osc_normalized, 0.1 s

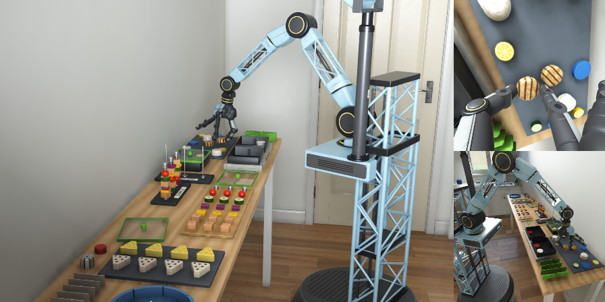R 772 66 945, 17 3 -99, 97 18 17, 41, tips 0 -35 176, 30 126 155, 0 30 192, -30 126 155. Base. Camera -1099 2315 1688, 61 -75 -27, -77 -63 0

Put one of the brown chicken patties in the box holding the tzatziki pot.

[0.002, 0.000, 0.048, 0.000, 0.000, 0.000, 0.65, 0.000, 0.000, 0.000, 0.000, 0.000, 0.000, 0.000, 0.000, 0.000, 0.000, 0.000, 0.000, 0.000, 0.000, 0.000]
